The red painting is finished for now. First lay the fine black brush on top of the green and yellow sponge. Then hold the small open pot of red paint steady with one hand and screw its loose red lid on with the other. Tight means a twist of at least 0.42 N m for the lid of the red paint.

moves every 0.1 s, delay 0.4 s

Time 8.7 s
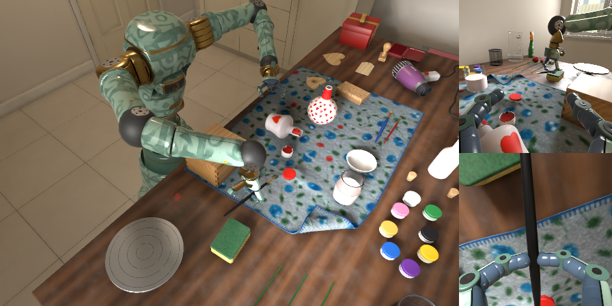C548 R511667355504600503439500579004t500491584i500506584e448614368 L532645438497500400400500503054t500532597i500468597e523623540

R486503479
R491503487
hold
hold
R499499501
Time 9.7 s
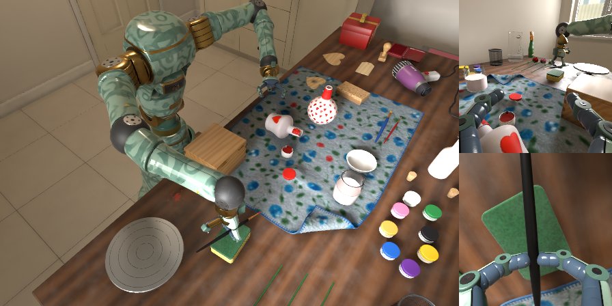C548 R499670335501600500444500583004t500491584i500506584e445617366 L532645438497500400400500503054t500532597i500468597e523623540

hold
hold
hold
R499502500
R499505500
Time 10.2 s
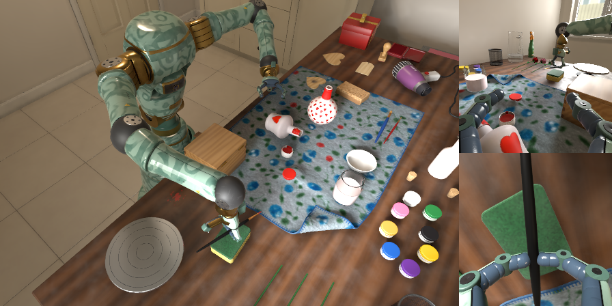C548 R500670335501600500444500583004t500491584i500506584e445617366 L532645438497500400400500503054t500532597i500468597e523623540

R499508499
R500510499
R500510500
R499508500
R499506500
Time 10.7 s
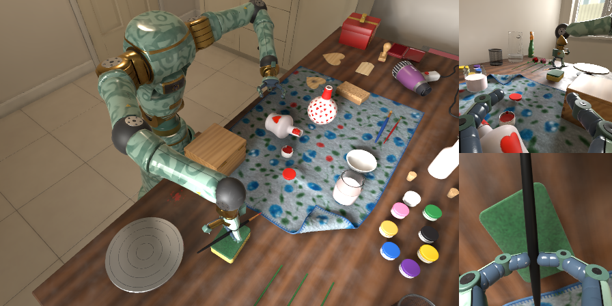C548 R500672335501600500444500583004t500491584i500506584e446618367 L532645438497500400400500503054t500532597i500468597e523623540

R499503501
hold
hold
hold
Ri500495497
